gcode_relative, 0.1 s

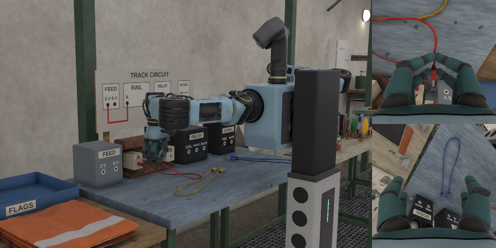R 303 -399 219, 0 0 -100, -58 82 0, 112, tips 19 -66 131, 19 66 131, -19 66 131, -19 -66 131. L 361 339 107, 1 -1 -100, -12 99 -1, 0, tips 18 6 127, 19 -4 127, -19 -12 129, -19 11 129. Base. Camera -747 1399 467, 66 -73 -14, -74 -67 0

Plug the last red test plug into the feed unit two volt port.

T2 G91 G1 X5.1 Y22.9 Z-1.8 A0.0 B0.0 C-1.1 S0.6
